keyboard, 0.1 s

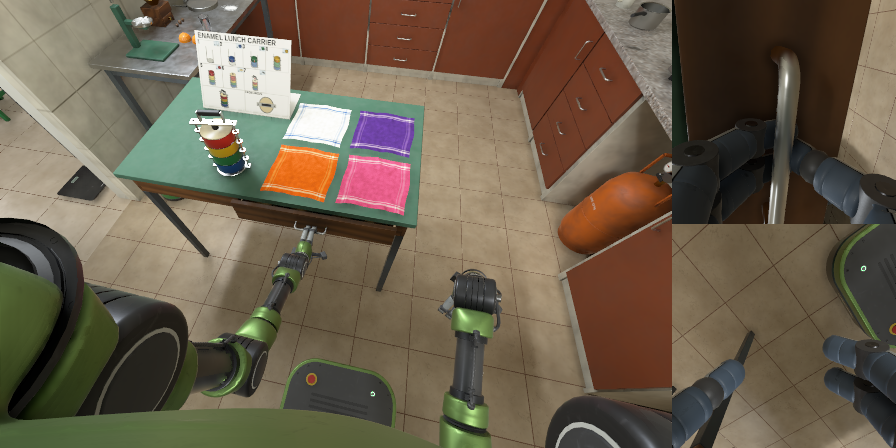R 330 791 235, -1 100 0, -67 -1 -74, 50, tips 0 -34 146, 12 33 146, -12 33 147. L -92 920 546, 20 21 96, -5 98 -20, 0, tips 0 3 141, 12 0 143, -12 0 143. Base. Camera 1653, 0 85 53, 100 0 0

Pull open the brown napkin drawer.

L> a2 s8
